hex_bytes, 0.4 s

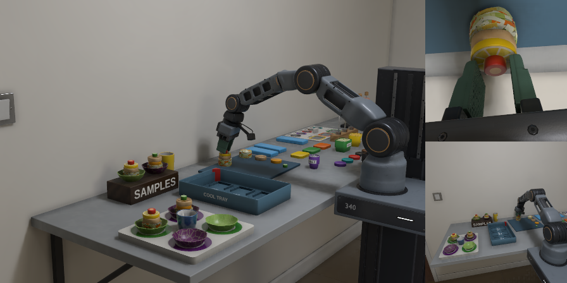R 46 532 2140, -27 95 13, -44 0 -90, 29. Base. Camera 609, 0 23 97, 100 -1 0

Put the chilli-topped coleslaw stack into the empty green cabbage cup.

85081370F80E81F856AFB800800800
